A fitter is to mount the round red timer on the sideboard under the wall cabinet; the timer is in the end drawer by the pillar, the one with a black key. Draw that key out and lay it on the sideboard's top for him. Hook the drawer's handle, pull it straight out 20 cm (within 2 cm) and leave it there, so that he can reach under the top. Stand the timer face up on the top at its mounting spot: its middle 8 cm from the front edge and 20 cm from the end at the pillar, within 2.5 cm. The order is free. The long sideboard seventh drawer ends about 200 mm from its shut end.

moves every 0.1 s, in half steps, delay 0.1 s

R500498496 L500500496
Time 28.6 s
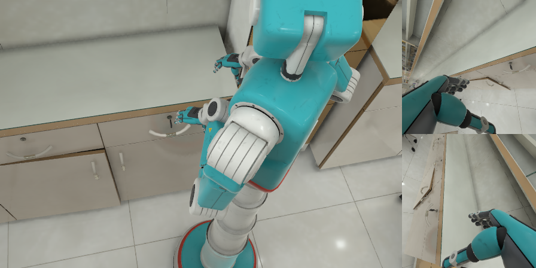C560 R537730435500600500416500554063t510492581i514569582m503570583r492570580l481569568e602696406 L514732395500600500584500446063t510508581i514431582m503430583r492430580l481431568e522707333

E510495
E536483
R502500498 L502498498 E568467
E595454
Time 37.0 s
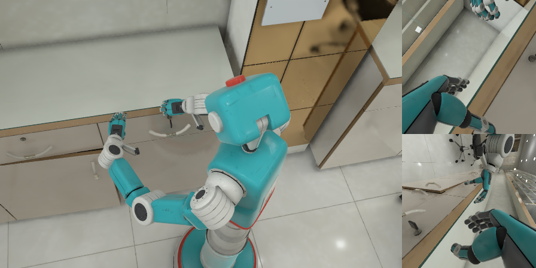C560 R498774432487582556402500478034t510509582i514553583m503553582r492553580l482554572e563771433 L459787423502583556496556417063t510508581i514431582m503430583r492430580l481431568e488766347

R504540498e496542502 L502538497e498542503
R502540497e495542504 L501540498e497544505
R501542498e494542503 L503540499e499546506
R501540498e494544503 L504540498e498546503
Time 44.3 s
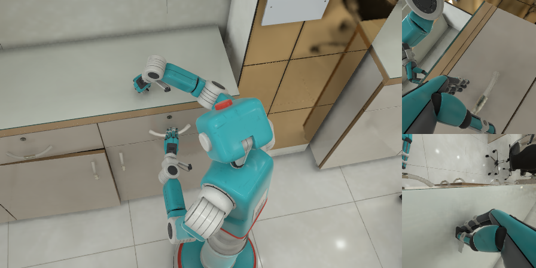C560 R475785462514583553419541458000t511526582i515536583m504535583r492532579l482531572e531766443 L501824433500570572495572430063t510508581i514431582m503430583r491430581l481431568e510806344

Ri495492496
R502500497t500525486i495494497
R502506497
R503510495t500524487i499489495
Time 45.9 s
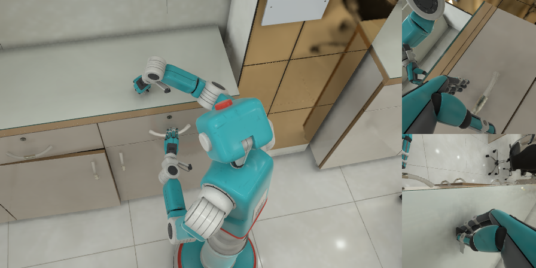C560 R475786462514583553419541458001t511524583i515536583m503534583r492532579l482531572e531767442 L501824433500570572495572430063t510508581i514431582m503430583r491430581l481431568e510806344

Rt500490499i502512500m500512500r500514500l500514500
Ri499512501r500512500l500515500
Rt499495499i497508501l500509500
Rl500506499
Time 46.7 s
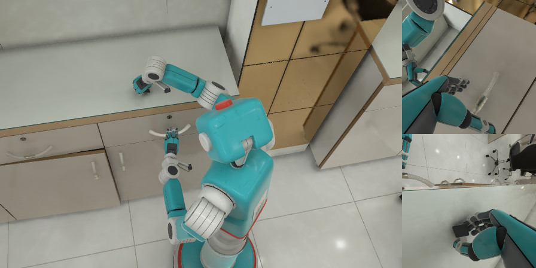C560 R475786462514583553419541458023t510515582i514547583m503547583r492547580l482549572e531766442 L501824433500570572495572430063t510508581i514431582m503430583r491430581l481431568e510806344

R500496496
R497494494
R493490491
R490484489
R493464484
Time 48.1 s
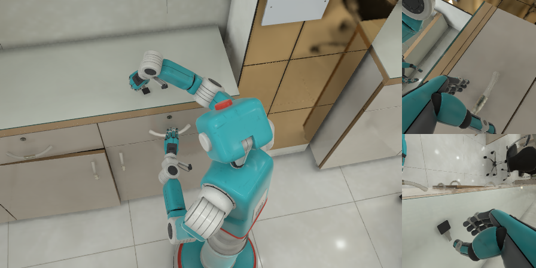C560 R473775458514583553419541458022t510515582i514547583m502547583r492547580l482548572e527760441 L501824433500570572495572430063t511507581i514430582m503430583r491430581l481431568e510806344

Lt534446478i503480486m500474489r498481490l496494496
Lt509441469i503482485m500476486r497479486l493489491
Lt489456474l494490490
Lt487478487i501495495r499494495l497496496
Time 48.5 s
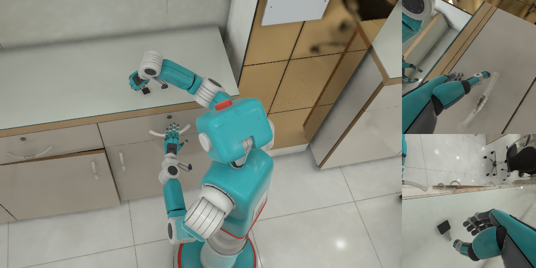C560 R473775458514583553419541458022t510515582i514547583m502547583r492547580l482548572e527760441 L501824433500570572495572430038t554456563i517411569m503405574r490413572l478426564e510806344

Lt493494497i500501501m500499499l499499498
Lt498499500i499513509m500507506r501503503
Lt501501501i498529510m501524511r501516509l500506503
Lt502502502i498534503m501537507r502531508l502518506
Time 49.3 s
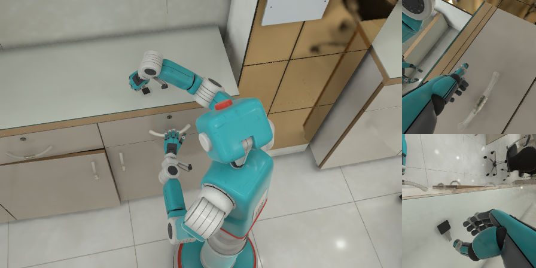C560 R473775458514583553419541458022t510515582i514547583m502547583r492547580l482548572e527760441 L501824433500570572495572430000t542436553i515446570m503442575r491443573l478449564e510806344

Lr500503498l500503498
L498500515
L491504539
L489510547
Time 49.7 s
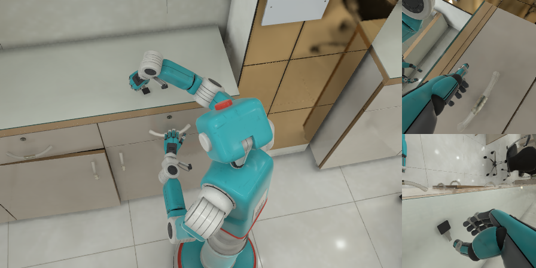C560 R473775457514583553419541458022t510515582i514547583m502547583r492547580l482548572e527760441 L501824434500570572495572430000t542437553i515447569m503445573r491448570l479455560e510806346

L493518535
L498526520e511488541
L500528507e508490530
L500530500e505490526
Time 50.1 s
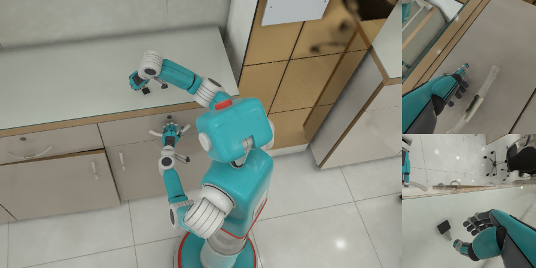C560 R473775458514583553419541458022t510515582i514547583m502547583r492547580l482548572e527760441 L499829442500570572495572430000t542437553i515447569m503445573r491449570l479455560e511803356

L499530497e504490525
L500520496e499492518
L502510492e497496505
L504502481e495504485
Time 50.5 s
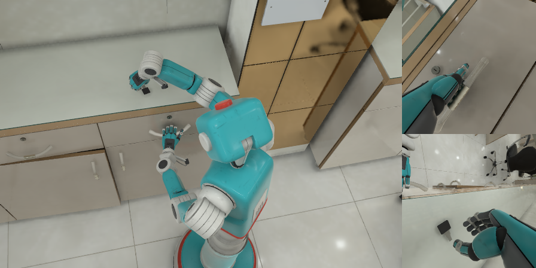C560 R473775458514583553419541458022t510515582i514547583m502547583r492547580l482548572e527760441 L499835443500570572495572431000t542437553i515446569m503445573r491449570l479453560e512802360

L505498468e492514465
L511498446e490520438
L517498424i500501499l501503499e490522413
L523496405i499502499
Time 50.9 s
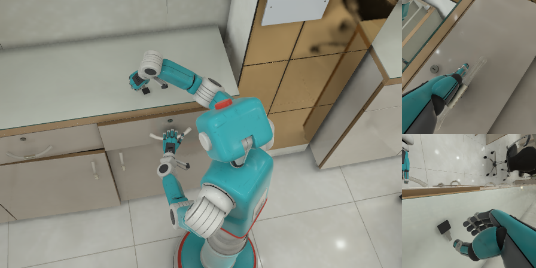C560 R473775458514583553419541458022t510515582i514547583m502547583r492547580l482548572e527760441 L500835438500570572494571430000t542437553i515446570m503445573r491449570l479452561e511805353

L526496397l501504498
L526496392l501505498
L525498394
L524498400
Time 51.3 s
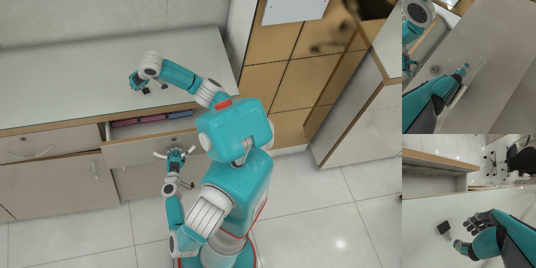C560 R473775457514583553419541458022t510515582i514547583m502547583r492547580l482548572e527760441 L504835418500570571495571430000t542437553i515447569m503445573r491449570l479453560e512807331

L520498410i501501500
L517498427i501500500l500503499
L514498444
L511498462i500499500
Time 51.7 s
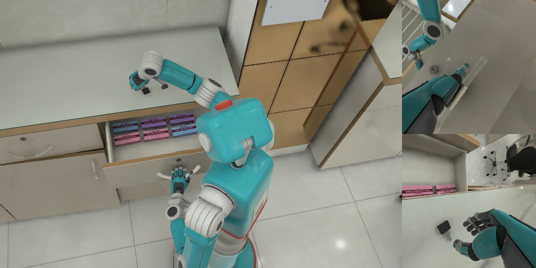C560 R473775457514583553419541458022t510515582i514547583m502547583r492547580l482548572e527760441 L508835399500570572494571430000t542437553i515448569m503445573r491449570l479455560e520804315

L506500478
L503492488
L501480494
L504464493
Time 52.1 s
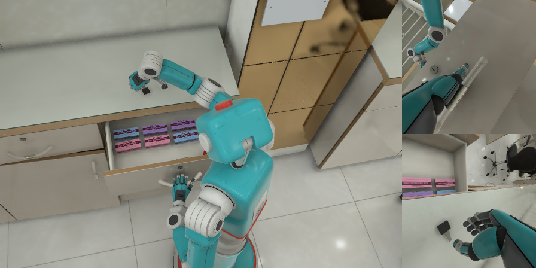C560 R473775457514583553419541458022t510515582i514547583m502547583r492547580l482548572e527760441 L510834394500570572495571430000t542437553i515447569m503445573r491449570l479456560e522802311

L504448489l500500499
L504454489l500498501
hold
L501494498l500498501
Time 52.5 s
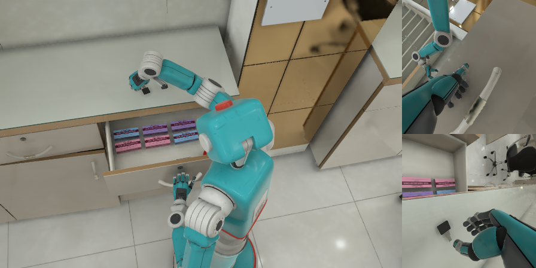C560 R473775457514583553419541458022t510515582i514547583m502547583r492547580l482548572e527760441 L510826392500570572495571430000t542437553i515447569m503445573r491449570l479457559e517799306

hold
hold
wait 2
L502502501
hold
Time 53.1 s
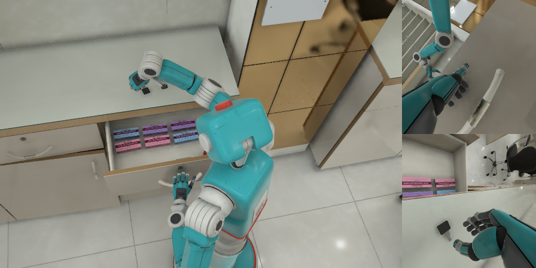C560 R473775457514583553419541458022t510515582i514547583m502547583r492547580l482548572e527760441 L510825392500570572495572430000t542437553i515447569m503445573r491449570l479455560e517798305

hold
hold
R504494498 L501496498
R504482498e496482495 L500484500e515490506
R504466498e496466491 L500468500e532478509
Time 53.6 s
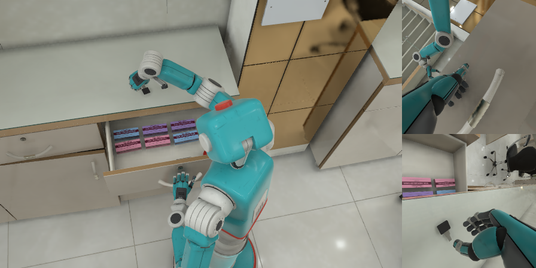C560 R473774457514583553419541458022t510515582i514547583m502547583r492547580l482548572e527760441 L510825392500570572495572430000t542437553i515447569m503445573r491449570l479455560e517798305

R504454498e496454491 L503456499e533468510
R504446498e494448490 L504448498e522464506
R501448498e494448490 L503448499e516462505
R501454498e496452491 L501454498e515464506
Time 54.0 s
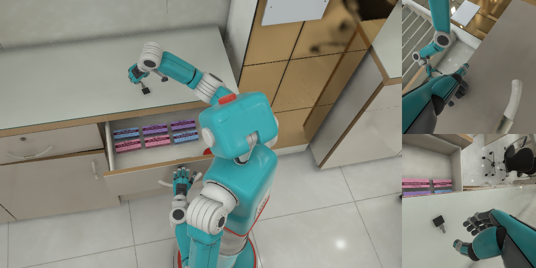C560 R473764457514583553419541458022t510515582i514547583m502547583r492547580l482548572e527751439 L510815392500570572495572430000t542437553i515447569m503445573r491449570l479455560e523792306

R503458499e498456492 L500458500e514466508
R503460499e500458493 L503460499e512464507
R504462498e500456493 L503460499e511464509
R504460498e500456493 L501460498e509462508
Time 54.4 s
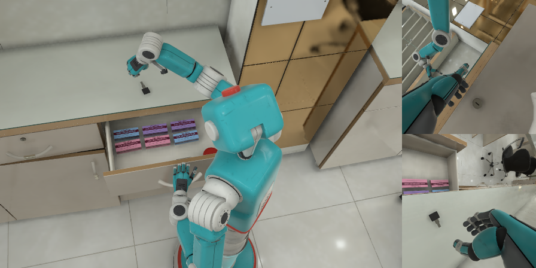C560 R473755457514583553419541458022t510515582i514547583m502547583r492547580l482548572e526742438 L510806392500570572495572430000t542437553i515447569m503445573r491449570l479455560e527784307

R504456498e498454492 L501458498e509462508
R503456499e496454491 L501458498e509462508
R503466499e498458492 L503464499e513464510
R503480499e499470495 L501478498e514470513
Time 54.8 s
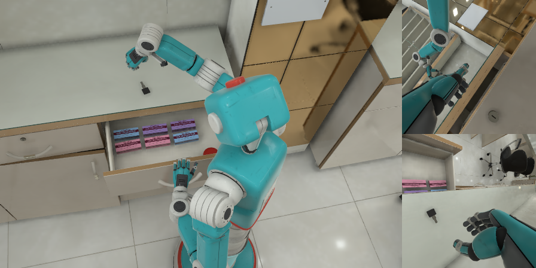C560 R473746457514583553419541458022t510515582i514547583m502547583r492547580l482548572e526732436 L510797392500570572495572430000t542437553i515447569m503445573r491449570l479455560e529776309

hold
R502498497
hold
hold
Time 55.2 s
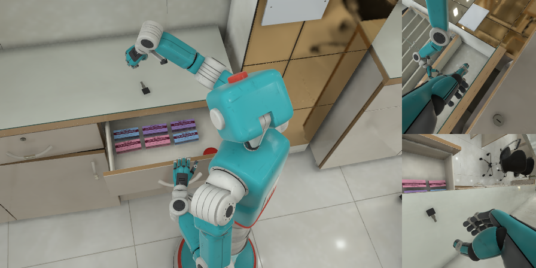C560 R473745457514583553419541458022t510515582i514547583m502547583r492547580l482548572e527729436 L510796392500570572495572430000t542437553i515447569m503445573r491449570l479455560e531772310

L503498499
R517506491495502501500
R548526473480508502500
R575544458468512502500
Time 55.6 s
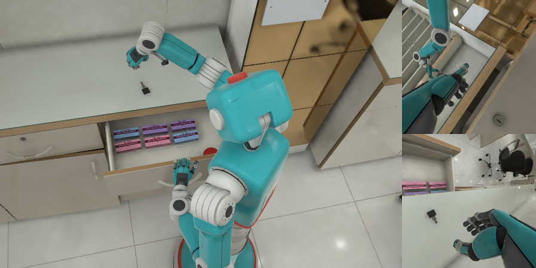C560 R475746456514585550418539457022t510515582i514547583m502547583r492547580l482548572e527730436 L510796392500570572495572430000t542437553i515447569m503445573r491449570l479455560e531772310

R587550454464514502500e567578523
R588552452464516502500e583564525
R588554449464516502500e594550525
R585554450462514501500e602536523
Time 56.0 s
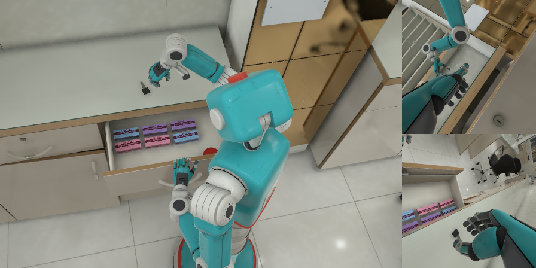C560 R492757446516595526413526458022t510515582i514547583m502547583r492547580l482548572e542746442 L510795392500570572495572430000t542437553i515447569m503445573r491449570l479455560e531772310

R581556452462514501500e602532511
R578558458462514501500
R575560458462514501500
R572566461464514502500
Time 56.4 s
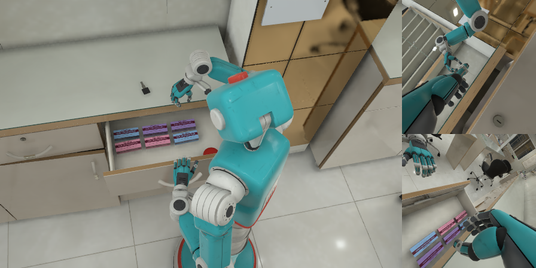C560 R509770436516599498409514461022t510515582i514547583m502547583r492547580l482548572e563754444 L510795392500570572495572430000t542437553i515447569m503445573r491449570l479455560e531772310

R571574463466514503500
R569582466467514501500
R567586469467514501500
R560590473467514501500
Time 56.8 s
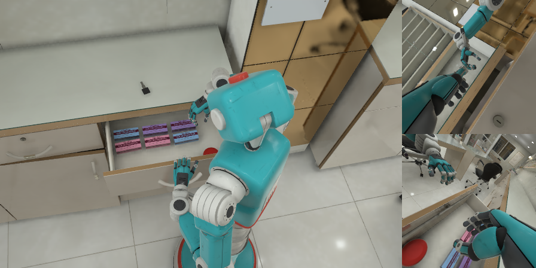C560 R524786428513595472405504468022t510515582i514547583m502547583r492547580l482548572e585758437 L510795392500570572495572430000t542437553i515447569m503445573r491449570l479455560e531772310

R550590474471512502500
R536590477479508500500
R523590481488504500500
R514576485493502500500
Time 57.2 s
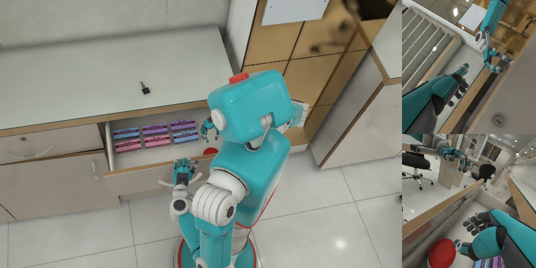C560 R533805423509588454403498476022t510515582i514547583m502547583r492547580l482548572e594762427 L510796392500570572495572430000t542437553i515447569m503445573r491449570l479455560e531772310

R508542491
hold
hold
hold
hold
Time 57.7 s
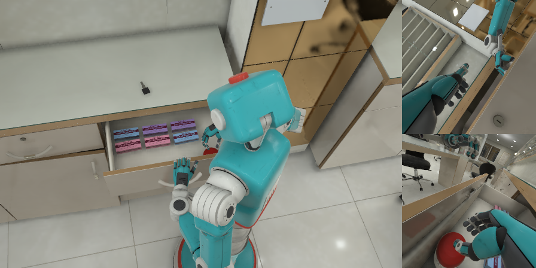C560 R534813422509587452403497476022t510515582i514547583m502547583r492547580l482548572e592765423 L510796392500570572495572430000t542437553i515447569m503445573r491449570l479455560e531772310

hold
R498498499
R497498501
hold
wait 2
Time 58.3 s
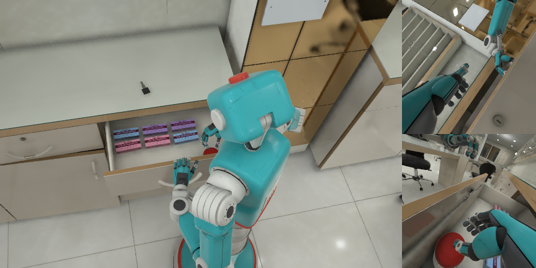C560 R534813422509587452403497476022t510515582i514547583m502547583r492547580l482548572e592766423 L510796392500570572495572430000t542437553i515447569m503445573r491449570l479455560e531772310

Rt500497500i500504500m500501500
Rt500486501i500517499m500511500r500506501l500502500
Rt500472496i500531493m500523497r500516500l499511498
Rt500467490i500532490m500534492r500529495l498521494
Rt499474487i500524488m500529489r500532489l496529485
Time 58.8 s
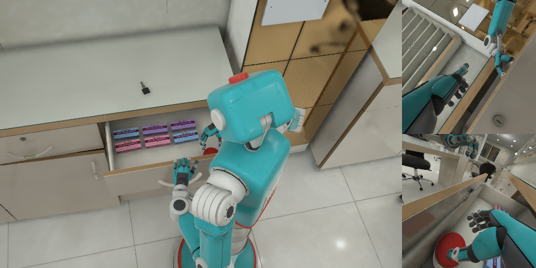C560 R534813422509587452403497476060t510496582i514569580m502563582r492557581l481555572e592766423 L510796392500570572495572430000t542437553i515447569m503445573r491449570l479455560e531772310

Rt500485490r500524490l499522487
Rm501509494
Rt501498498r500506496l501506493
R501500498t500501501i500497503m500497503r500497502l501499501
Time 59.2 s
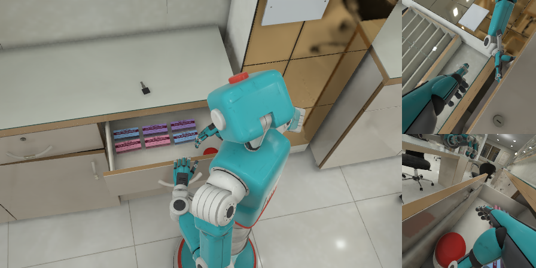C560 R534813422509587452403497476063t510476570i514587570m503587572r492586570l480580558e592766423 L510796392500570572495572430000t542437553i515447569m503445573r491449570l479455560e531772310

R503524495t500507506i500489508m500488508r500495504l502496504
R504552493t500510507i500494505m500494504r500495504l501497503
R503556495t500508505i500498501m500499500r500495503l501497503
R502544497t500500501i500496502m500497502r500494504l500496504
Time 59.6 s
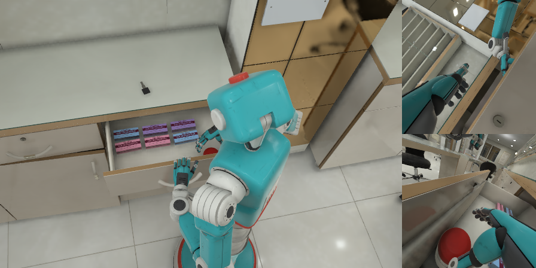C560 R534820421509587452403497476063t510483576i514579576m503580577r492582574l481578560e590767422 L510796392500570572495572430000t542437553i515447569m503445573r491449570l479455560e531772310

R502536497t500498499i500496503
R501532498t500499499
R501520498t500503501
R501508498t500507503i500497501m500498501
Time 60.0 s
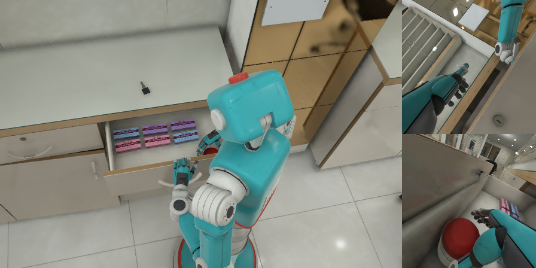C560 R535827421509587452403497476063t510483576i514576578m503577579r492576577l481574564e585770420 L510795392500570572495572430000t542437553i515447569m503445573r491449570l479455560e531772310

Rt500500501i500499500m500499500
Rt500502501i500499500
Rt500498499i500498501m500497502r500496502l500497502
Rt500511504i500490504m500489504r500487503l501486508
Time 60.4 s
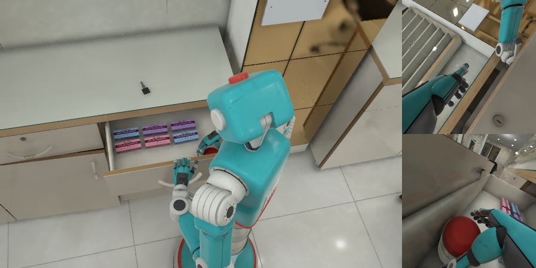C560 R535828421509587452403497476063t510486578i514575579m503575579r492576577l481574564e584771420 L510795392500570572495572430000t542437553i515447569m503445573r491449570l479455560e531772310

Rm500489503l501487507
Ri500491502m500489501r500490501
Rt500507501i500492501m500489500r500494500l500496502
Ri500496500m500499500r500494500l500497500
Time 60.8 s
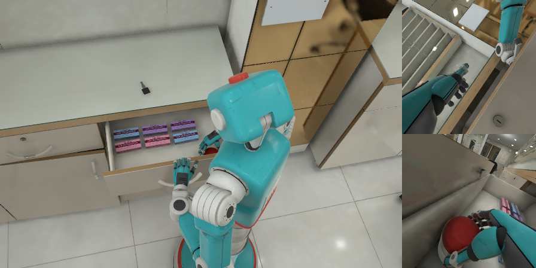C560 R535828421509587452403497476059t510495582i514565582m503564582r492563580l482559572e585771420 L510796392500570572495572430000t542437553i515447569m503445573r491449570l479455560e531772310

Rt500504501i500496501m500499501r500497500l499501500
Rt500515502i499493501m500498500
Rt501523501i499488501m500494500
hold
Rt501526501i500484499m500490499r500496500l500496500
Rt501525501
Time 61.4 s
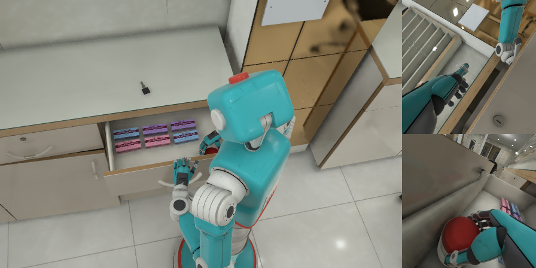C560 R535828421509587452403497476057t510497582i514563583m502563583r492560580l481560572e585771420 L510795392500570572495572430000t542437553i515447569m503445573r491449570l479455560e531772310

hold
R501498498i499485500r500496500
R500490500
R499476506
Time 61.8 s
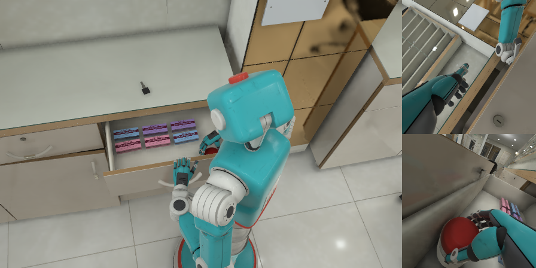C560 R535828421509587452403497476053t510498583i515561582m502561582r491558580l481556572e585771420 L510796392500570572495572430000t542437553i515447569m503445573r491449570l479455560e531772310

R496446514
R493412524
R489392526500504500500
R487390527500510500500e524468526
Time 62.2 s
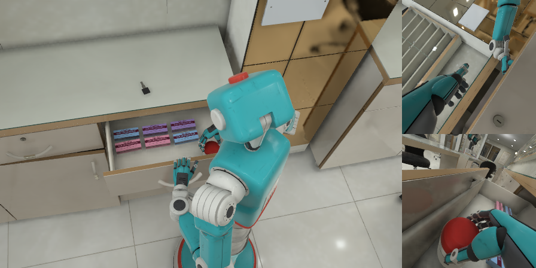C560 R534817425509587452403497476055t510497583i514561583m502561583r491558580l481556572e589767424 L510795392500570572495572430000t542437553i515447569m503445573r491449570l479455560e531772310

R486390524500512500500
R486390524500512500500t499524500m501491499r501496500l500499500
R486392524500512500500
R483392525500514500500
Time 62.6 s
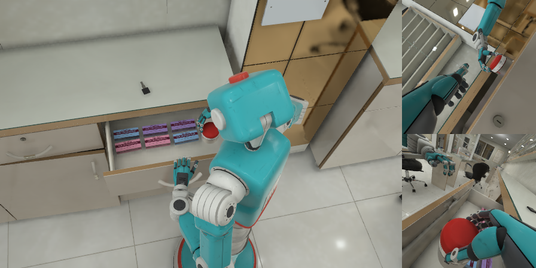C560 R530794431505587452401497484053t510498583i514560583m502561583r491557580l481556572e593760430 L510795393500570572495572430000t542437553i515447569m503445573r491449570l479455560e531772310

R477400535500514500500
R467410548499516502500
R456434567499516502500t502524500i499487499
R446462580500514500500
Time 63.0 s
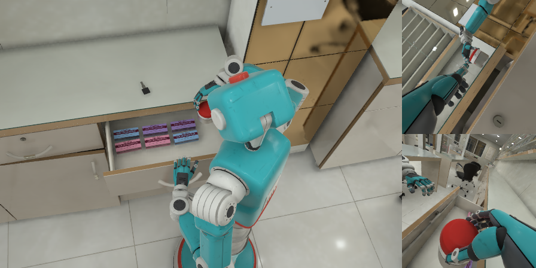C560 R525773439500587451400497494052t509498583i514559583m502561583r491557580l481555572e590753438 L510795393500570572495572430000t542437553i515447569m503445573r491449570l479455560e531772310

R441486588500514500500
R440500590502514501500
R439508589502512501500
R440512587502512501500t499525500r500497500
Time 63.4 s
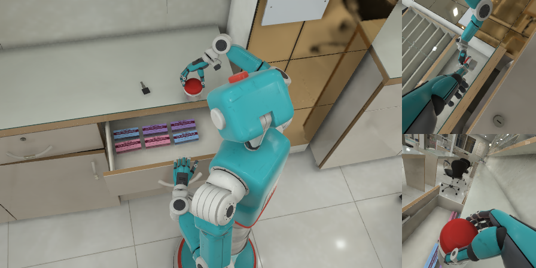C560 R513768457495587451400497505053t510497583i514559583m502561583r491557580l481555572e575750446 L510796393500570572495572430000t542437553i515447569m503445573r491449570l479455560e531772310

R456522560501508498500
R479536525t501523499i499488499m501492500r500497500l500499500
R495534504t500492499i500502501m500497501r500497500l500499501
Rt499485499i501510501m500503501r499501500l501501500
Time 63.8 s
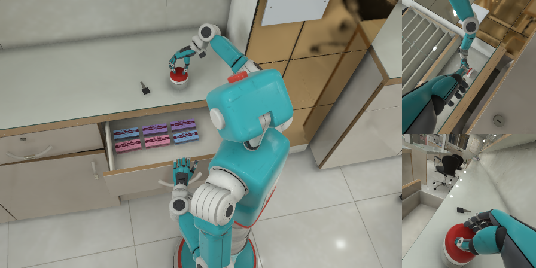C560 R503772471492587451401497511019t511520583i513546582m503553582r492556580l481555572e558746448 L510795392500570572495572430000t542437553i515447569m503445573r491449570l479455560e531772310

Rt496481499m499504502
Rt495481499l500503500
Rt493482499m498503501l500502500
R503512495t491483499m499500500
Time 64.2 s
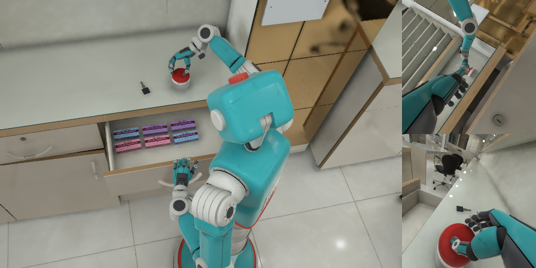C560 R503774471492587452401497511034t517513581i514556583m503556583r491556580l482556572e557746448 L510796392500570572495572430000t542437553i515447569m503445573r491449570l479455560e531772310

Rt489486499
R503498499t488490499
hold
Rt488499500
